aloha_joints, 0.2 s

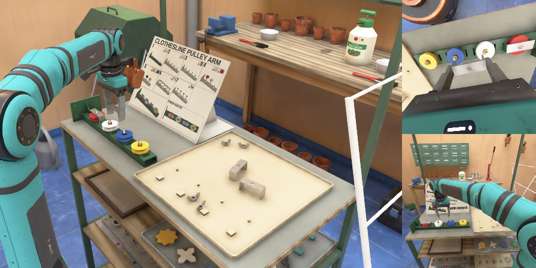R joints -45 -6 102 0 85 38, 439 375 124, 0 -1 -100, -11 99 -1, 72. Camera -21 -685 667, 53 69 -49, 80 -61 2
[-0.784, -0.108, 1.774, -0.007, 1.477, 0.671, 0.65]

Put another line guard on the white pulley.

[-0.843, -0.057, 1.742, -0.001, 1.454, 0.764, 0.54]
